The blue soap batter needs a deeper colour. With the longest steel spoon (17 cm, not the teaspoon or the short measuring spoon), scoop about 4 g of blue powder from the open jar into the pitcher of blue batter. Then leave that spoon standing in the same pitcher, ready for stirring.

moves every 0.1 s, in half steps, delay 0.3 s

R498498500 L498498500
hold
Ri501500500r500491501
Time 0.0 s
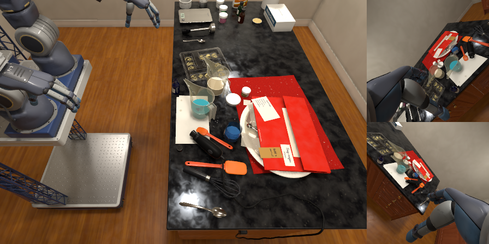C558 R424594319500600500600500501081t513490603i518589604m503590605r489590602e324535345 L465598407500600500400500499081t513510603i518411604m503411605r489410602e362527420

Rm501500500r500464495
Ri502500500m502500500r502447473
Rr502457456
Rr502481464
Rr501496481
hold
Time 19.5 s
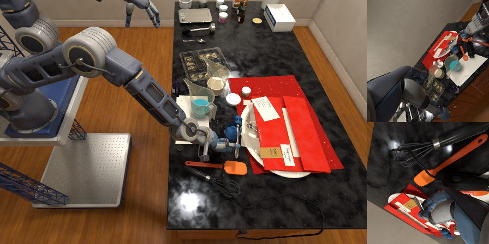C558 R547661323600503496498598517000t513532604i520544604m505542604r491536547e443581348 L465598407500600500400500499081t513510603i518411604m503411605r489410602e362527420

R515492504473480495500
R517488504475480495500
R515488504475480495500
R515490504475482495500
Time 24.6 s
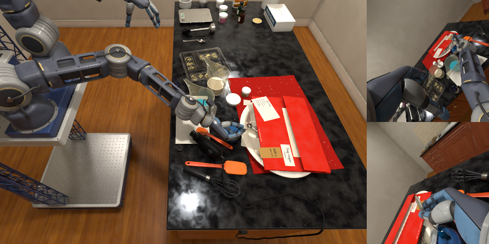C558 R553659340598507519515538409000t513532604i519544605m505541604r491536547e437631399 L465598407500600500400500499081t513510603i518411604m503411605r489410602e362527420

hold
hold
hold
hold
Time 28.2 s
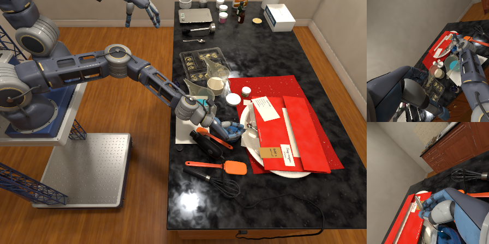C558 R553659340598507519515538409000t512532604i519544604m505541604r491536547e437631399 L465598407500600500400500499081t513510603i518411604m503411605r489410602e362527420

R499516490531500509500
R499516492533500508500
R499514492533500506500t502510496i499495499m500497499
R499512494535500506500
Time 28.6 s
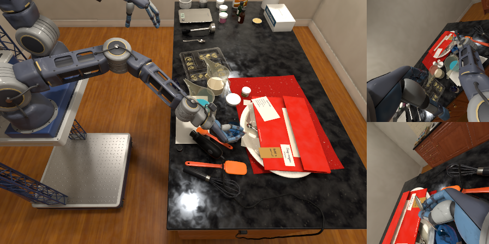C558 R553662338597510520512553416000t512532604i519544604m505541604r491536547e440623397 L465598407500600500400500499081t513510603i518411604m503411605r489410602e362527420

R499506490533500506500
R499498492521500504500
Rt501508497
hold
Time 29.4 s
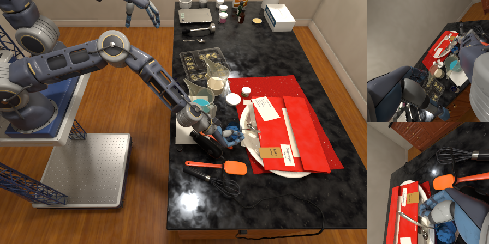C558 R554665336597509523508577436000t513536603i519542605m505540604r491536547e445606383 L465598407500600500400500499081t513510603i518411604m503411605r489410602e362527420

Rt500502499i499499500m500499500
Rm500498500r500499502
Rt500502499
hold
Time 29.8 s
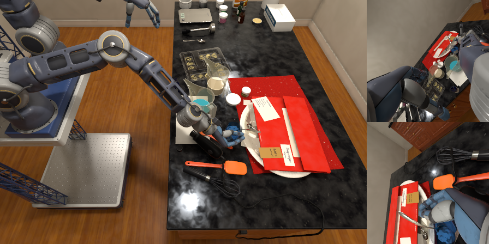C558 R554666336597509523508577436000t513534604i520543605m505542604r491536548e445606383 L465598407500600500400500499081t513510603i518411604m503411605r489410602e362527420

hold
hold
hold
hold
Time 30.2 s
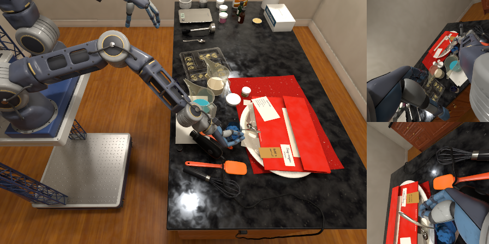C558 R554666336597509523508577436000t513534604i519543605m505541605r492535550e445606383 L465598407500600500400500499081t513510603i518411604m503411605r489410602e362527420

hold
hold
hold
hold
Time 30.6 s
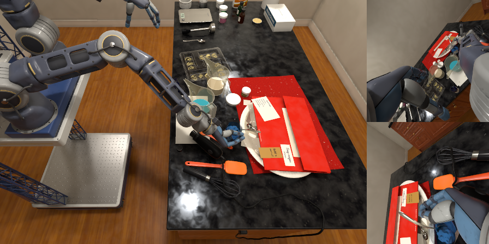C558 R554666336597509523508577436000t513534604i519543605m505541605r492535550e445606383 L465598407500600500400500499081t513510603i518411604m503411605r489410602e362527420

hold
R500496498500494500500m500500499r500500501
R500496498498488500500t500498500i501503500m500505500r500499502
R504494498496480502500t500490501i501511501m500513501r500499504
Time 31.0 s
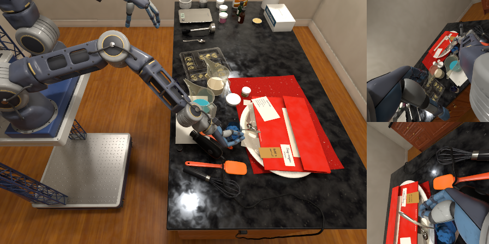C558 R554666336597509523508577436000t513534604i519543605m505541605r492535550e445606383 L465598407500600500400500499081t513510603i518411604m503411605r489410602e362527420

R506494499496472502500t500486501i501514501m500516501r500499504
R508490497496468502500i500513500m500513500
R510492497496468502500m500507500
R510492495496468502500
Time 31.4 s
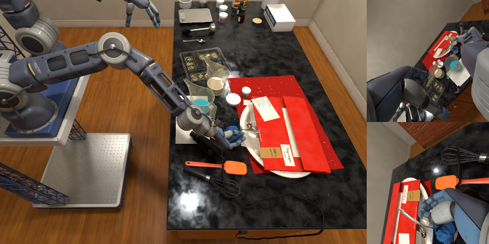C558 R555665336594511534514576436007t513529604i520549606m505549605r492534553e446606381 L465598407500600500400500499081t513510603i518411604m503411605r489410602e362527420

R508492495496466502500i500501500
R508492497496466502500
R510494499496470502500
R510494503496476502500
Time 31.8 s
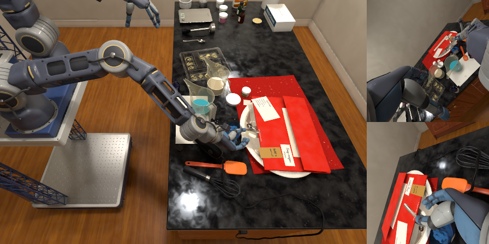C558 R557664336582514555528574439026t513520605i520559605m505558605r492534555e448607372 L465598407500600500400500499081t513510603i518411604m503411605r489410602e362527420

R511496507496484500500
R511500513
R512500515500498500500
R514500517
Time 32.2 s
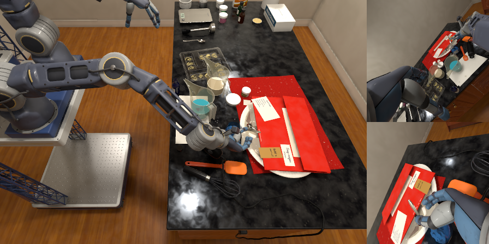C558 R559663337569517570539573444026t513520605i520559605m505559605r492534555e450610362 L465598407500600500400500499081t513510603i518411604m503411605r489410602e362527420

R512502515
R509500511
R505498508
hold
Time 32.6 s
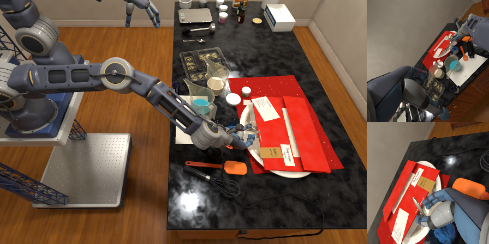C558 R562664340568517571540573445026t513520605i520559605m505559605r492534555e450613360 L465598407500600500400500499081t513510603i518411604m503411605r489410602e362527420

R498498502
hold
hold
hold
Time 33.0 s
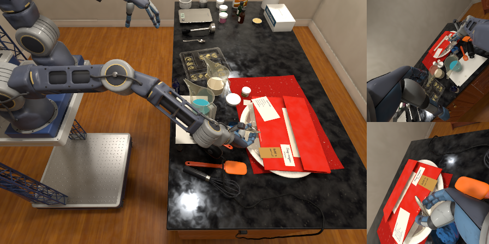C558 R563664342568517571540573444026t513520605i520559605m505559605r492534555e451614359 L465598407500600500400500499081t513510603i518411604m503411605r489410602e362527420

hold
hold
R498496500
hold
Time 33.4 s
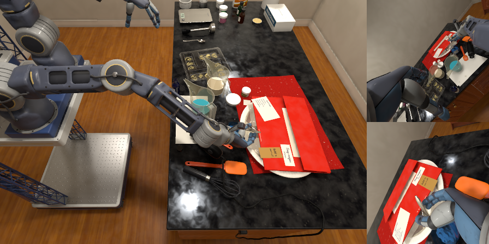C558 R564664342568517571540573444026t513520605i520559605m505559605r492534555e451614359 L465598407500600500400500499081t513510603i518411604m503411605r489410602e362527420

hold
hold
hold
hold
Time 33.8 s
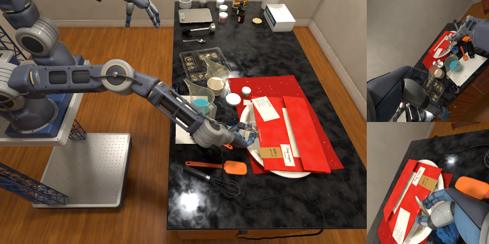C558 R564664342568517571540573444026t513520605i520559605m505559605r492534555e451614359 L465598407500600500400500499081t513510603i518411604m503411605r489410602e362527420

hold
hold
hold
Rt500506500i500495500m500495500
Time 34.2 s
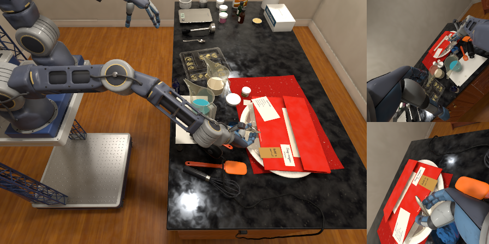C558 R564664342568517571540573444026t513520605i520559605m505559605r492534555e451614359 L465598407500600500400500499081t513510603i518411604m503411605r489410602e362527420

hold
Rt500506500i500494500m500495500
Rt500505500i500494500m500495500
Rt499505500i500494500m500495500
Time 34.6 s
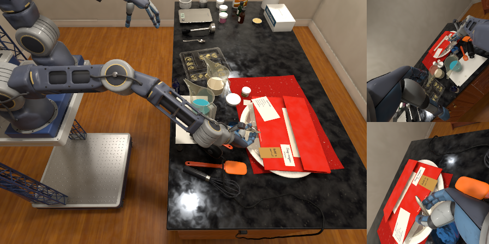C558 R564664342568517571540573445021t513523605i520556606m505556605r492534555e451614359 L465598407500600500400500499081t513510603i518411604m503411605r489410602e362527420

Rt499505500i500494500m500495500
Rt500505500i500494500m500495500
Rt500505500i500494500m500495500
Rt500506500i500495500m500495500
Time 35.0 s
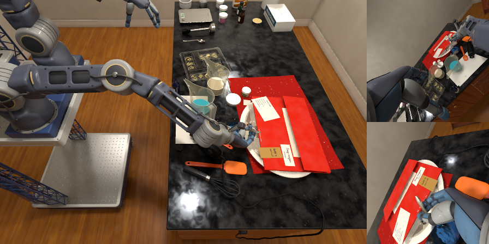C558 R564664342568517571540573444008t513529605i520549606m505550605r492534555e451614359 L465598407500600500400500499081t513510603i518411604m503411605r489410602e362527420

Rt500503499i499497499m500499499
Rt501507497i498495498m500498498r500500499
Rt501512495i498494497m500496497r500500497
Rt502514494
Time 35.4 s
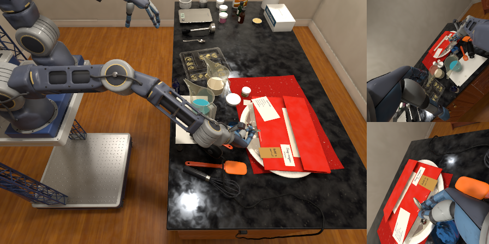C558 R564664342568517571540573445000t513533605i521545606m505545606r492534555e451614359 L465598407500600500400500499081t513510603i518411604m503411605r489410602e362527420

Ri499496498
Ri499496498r500500498
Ri499496498r500500498
hold
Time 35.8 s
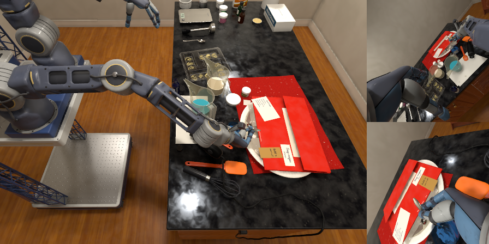C558 R564664342568517571540573445000t513533605i520543606m505543604r492534552e451614359 L465598407500600500400500499081t513510603i518411604m503411605r489410602e362527420

Ri499496498r500500498
hold
hold
Rt501512496i499496498r500501498
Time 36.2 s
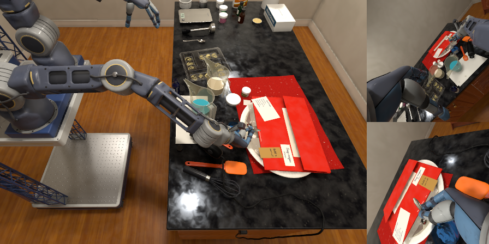C558 R564664342568517571540573445000t513533604i519543606m505543604r492534550e451614359 L465598407500600500400500499081t513510603i518411604m503411605r489410602e362527420

hold
hold
hold
Rt501513495i500497498r500501499
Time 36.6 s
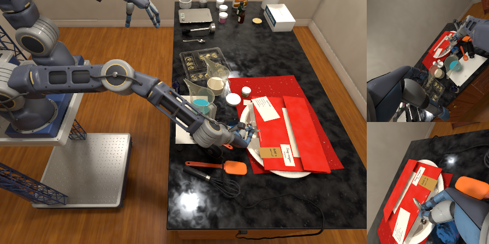C558 R564664342568517571540573445000t513533604i519543606m505543604r492534548e451614359 L465598407500600500400500499081t513510603i518411604m503411605r489410602e362527420

hold
hold
hold
hold
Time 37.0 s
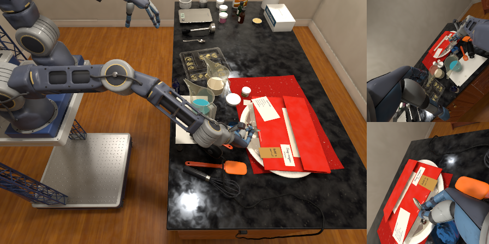C558 R564664342568517571540573445000t513533604i520543606m505543604r492535547e451614359 L465598407500600500400500499081t513510603i518411604m503411605r489410602e362527420

hold
hold
hold
hold
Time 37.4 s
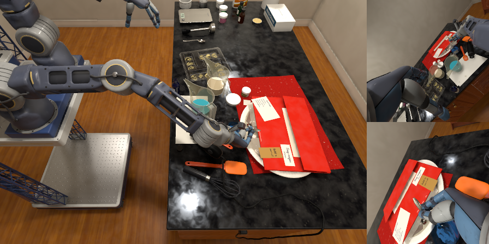C558 R564664342568517571540573445000t513533604i520543606m505543604r492536547e451614359 L465598407500600500400500499081t513510603i518411604m503411605r489410602e362527420

hold
hold
hold
hold
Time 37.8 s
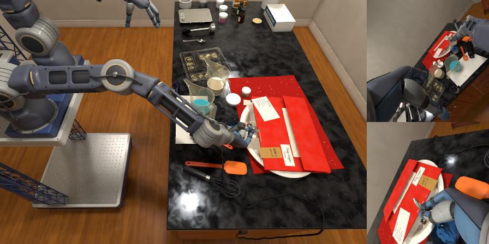C558 R564664342568517571540573445000t513533604i520543606m505543604r492536547e451614359 L465598407500600500400500499081t513510603i518411604m503411605r489410602e362527420

hold
hold
hold
hold
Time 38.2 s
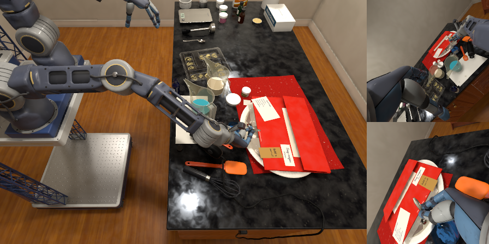C558 R564664342568517571540573445000t513533604i520543606m505543604r492536547e451614359 L465598407500600500400500499081t513510603i518411604m503411605r489410602e362527420

hold
hold
hold
hold
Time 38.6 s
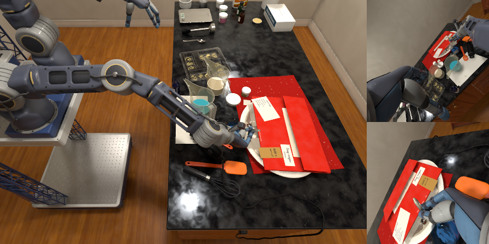C558 R564664342568517571540573445000t513533604i520543606m505543604r492536547e451614359 L465598407500600500400500499081t513510603i518411604m503411605r489410602e362527420

hold
hold
hold
hold
